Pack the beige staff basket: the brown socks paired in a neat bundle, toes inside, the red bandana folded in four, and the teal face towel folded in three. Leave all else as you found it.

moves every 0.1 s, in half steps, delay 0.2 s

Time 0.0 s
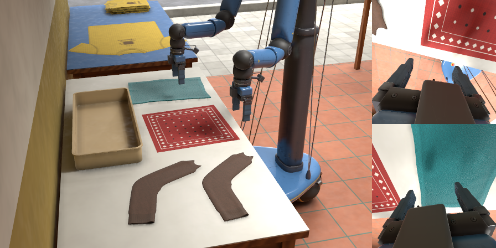C529 R487716747500600500471500596094e545660802 L551717651500600500471500596094e598669714

hold
B500501500
B501505499
B501510498
B502515496
B503520495
B504524495
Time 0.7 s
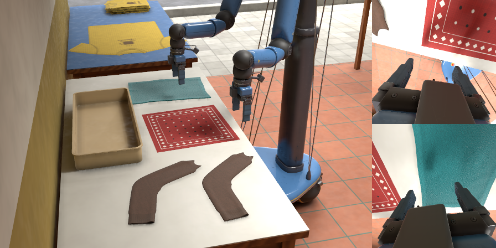C529 R487716746500600500471500596094e546660800 L551716649500600500471500596094e598669712

B504529494
B504533492
B505537491
L501500498 B506540491
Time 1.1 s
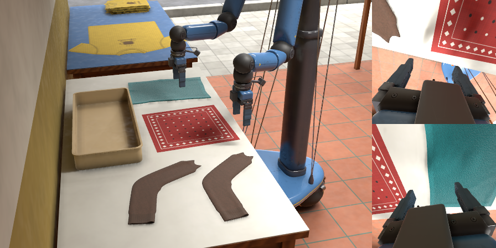C529 R488716737500600500473500596094e547660791 L550716640500600500473500596094e599669702

B506544490
B507547489
B507551489
B508554488
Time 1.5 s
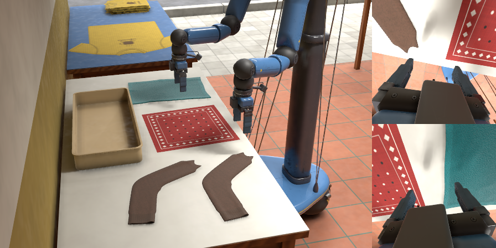C529 R489716723500600500476500597094e550660775 L549716624500600500476500597094e599669685

B508556487
B509558486
B509560486
B509561486
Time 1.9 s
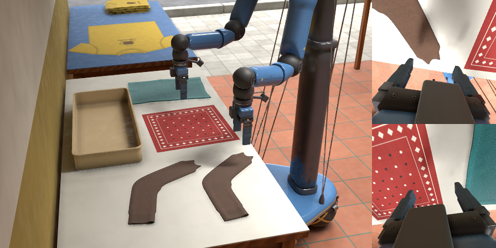C529 R490716704500600500479500598094e553660753 L546716603500600500479500598094e598669662

B509562486
B509563486
B509564485
B509564485
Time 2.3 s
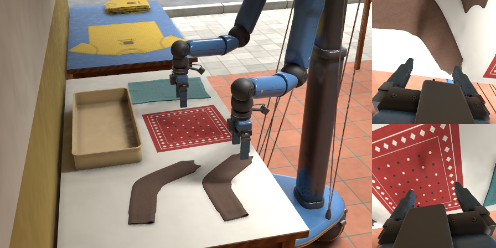C529 R491716682500600500484500599094e556660729 L542716578500600500484500599094e597669635

B509563486
B509563486
B509562486
B509560486
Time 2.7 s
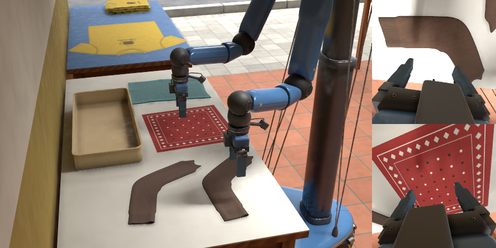C529 R490716659500600500488500599094e557660703 L537717553500600500488500599094e594669607

B509558486
B508556487
B508554488
B507551489
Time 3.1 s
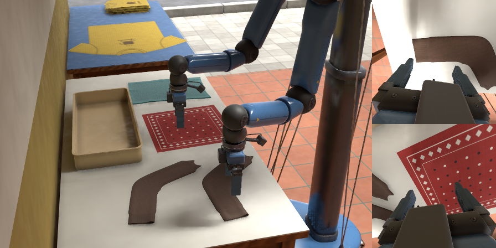C529 R489716638500600500492500600094e558660678 L530717530500600500492500600094e590669581

B507548489
B506545489
B506541490
B505537492
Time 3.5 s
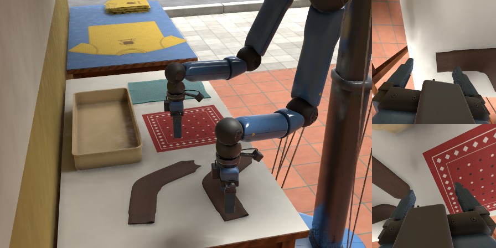C529 R487716619500600500496500600094e557660657 L525717510500600500496500600094e586669559

B505533493
B504529493
B503524494
B503520496
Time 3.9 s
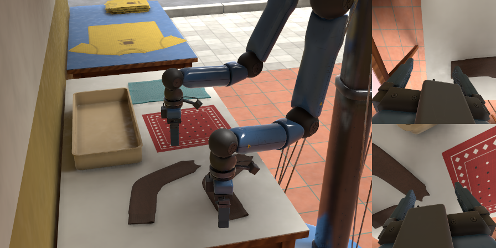C529 R485716606500600500499500600094e556660642 L520717495500600500499500600094e583669543

B502516497
B501511497
B501505498
hold
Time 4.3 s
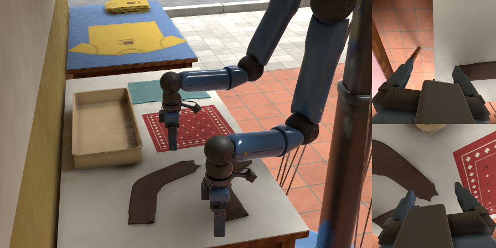C529 R484716598500600500500500600094e556660633 L517717487500600500500500600094e581669534

hold
hold
hold
hold
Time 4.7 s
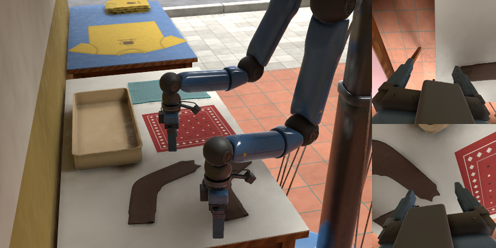C529 R483716598500600500500500600094e555660632 L516717487500600500500500600094e580669533

hold
hold
hold
hold
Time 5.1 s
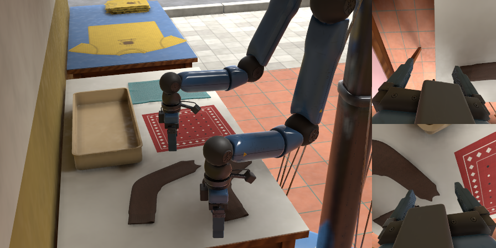C529 R484716598500600500500500600094e556660633 L516717487500600500500500600094e580669533

R502500501500492500460 L494500504500500500460
R505502498500482500460 L486502507500500500460
R508504497501472503460 L476504511502500501460
R510506498501464503500 L469506517
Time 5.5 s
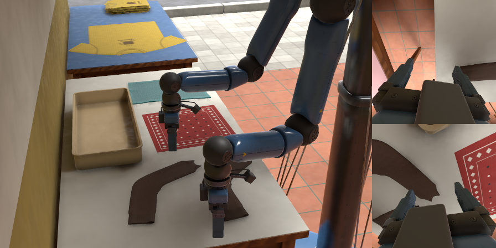C529 R484717598500600500498500600094e556660632 L516717487500600500500500600094e580669533

R512506498501458503460 L464506522502500501460
R514508497501454503466 L463506521502502501466
R512508497501454503500 L461506520503502499500
R512506497501454503500 L461506520
